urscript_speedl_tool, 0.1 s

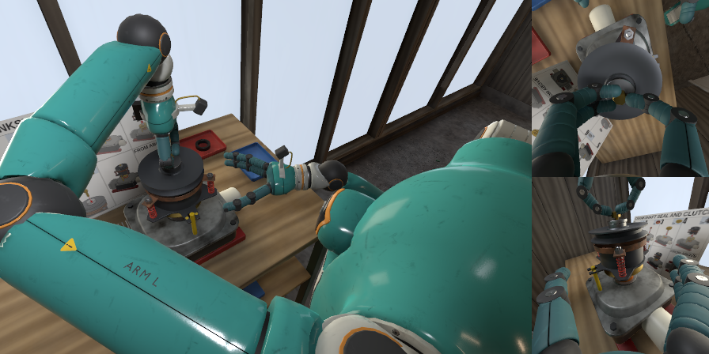R -48 493 465, -100 5 -9, -8 8 99, 126, tips 0 -81 143, 12 79 144, -12 79 144. L -165 425 455, 1 100 0, 19 0 -98, 8, tips 0 15 130, 12 -7 130, -12 -13 131. Base. Camera 708, 5 71 70, 100 -7 0

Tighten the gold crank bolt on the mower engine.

speedl(in_tool([0.000, 0.000, 0.000, 0.00, 0.00, 0.00]), a=5) # right
rq_move(0) # right
set_thumb([0.000, 0.000, 0.000]) # right
set_index([0.000, 0.000, 0.000]) # right
set_middle([0.000, 0.000, 0.000]) # right
speedl(in_tool([0.000, 0.000, 0.000, -0.03, 0.02, 0.21]), a=5) # left
rq_move(255) # left
set_thumb([0.000, 0.000, 0.000]) # left
set_index([0.000, 0.000, 0.000]) # left
set_middle([0.000, 0.000, 0.000]) # left
set_base([0.000, 0.000, 0.00])
